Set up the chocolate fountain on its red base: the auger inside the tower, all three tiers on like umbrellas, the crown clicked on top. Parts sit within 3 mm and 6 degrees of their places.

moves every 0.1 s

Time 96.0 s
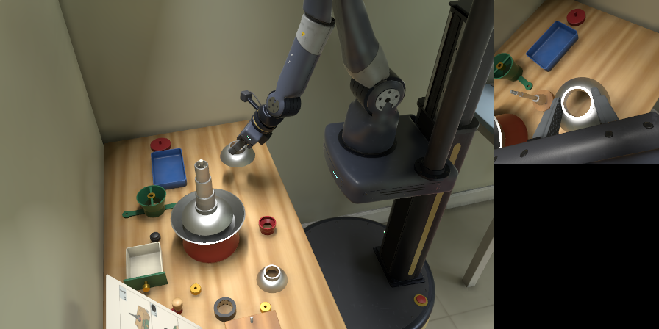C542 R485706497444578527543500590046e542576488

R491456470500491500500
R491457469500491500500
R490458468500490500500
R490459467500490500500
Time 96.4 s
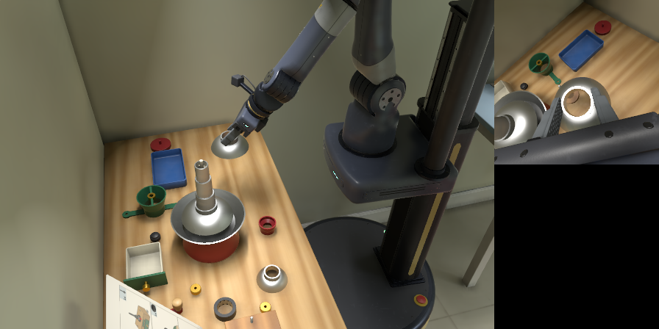C542 R480685481442579518528499596046e561570490

R490461467500491500500
R490460466500491500500
R490462465500491500500
R489463463499491500500
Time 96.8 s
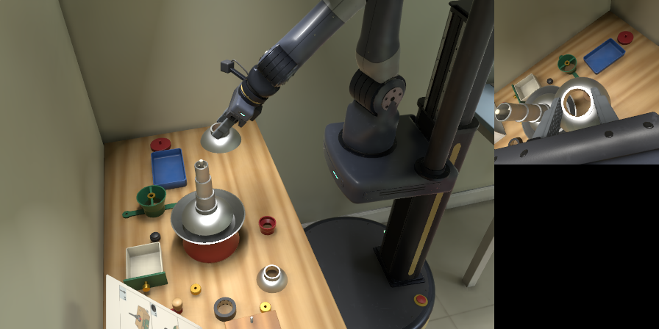C542 R476668466440580510515499599046e570568492

R489464462499492500500
R489466461500492500500
R488472460500492500500
R488479460500492500500
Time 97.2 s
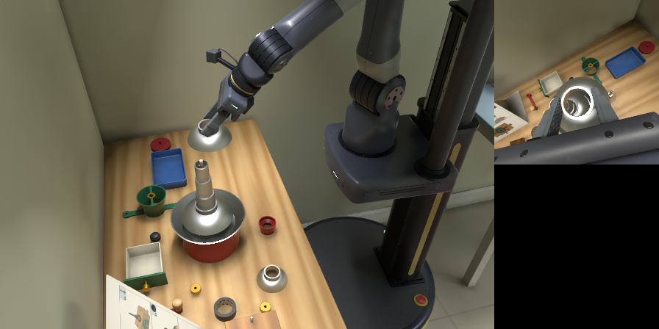C542 R471653448440580502503499600046e569568490

R490493467500493500500
R493505476499495500500
R496513487
R498515495500499501500
